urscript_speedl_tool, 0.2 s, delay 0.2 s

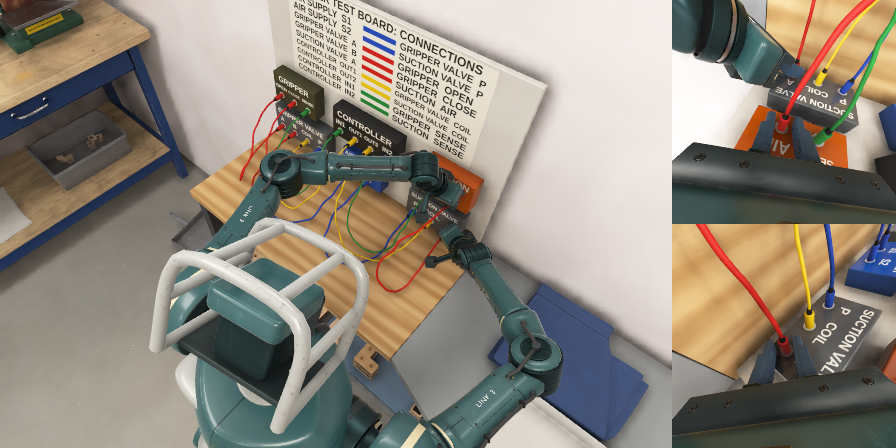R 285 1029 712, -9 66 74, -56 -65 51, 24. L 270 897 726, 44 86 27, -73 17 67, 24. Base. Camera 1105, -1 81 59, 100 1 0

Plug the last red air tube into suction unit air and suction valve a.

speedl(in_tool([-0.034, 0.050, -0.157, 0.12, 0.03, -0.05]), a=5) # right
rq_move(175) # right
speedl(in_tool([0.033, 0.022, -0.139, -0.04, 0.04, 0.03]), a=5) # left
rq_move(175) # left
set_base([0.000, 0.000, 0.00])
